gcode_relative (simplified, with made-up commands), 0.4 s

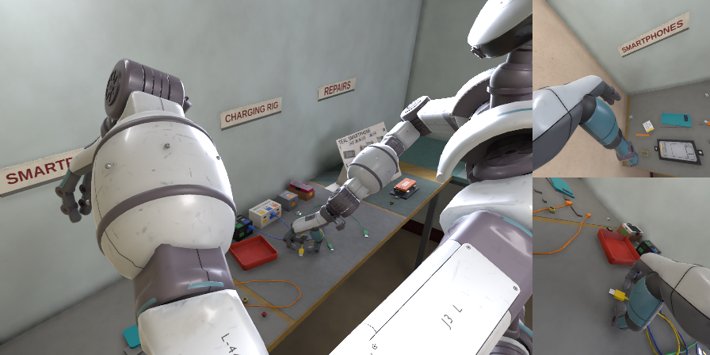R 509 -243 4, 7 2 -100, 96 26 8, 19, tips 25 31 133, 26 86 135, 9 54 93. L 621 414 488, 0 0 -100, -99 -17 1, 119, tips 22 14 152, 30 -130 154, 6 -130 154. Base. Camera 137 771 825, 41 -80 -44, -89 -46 0

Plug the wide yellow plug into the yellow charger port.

T1 G91 G1 X0.0 Y-0.1 Z-7.1 A-0.1 B0.1 C0.1 S18.5
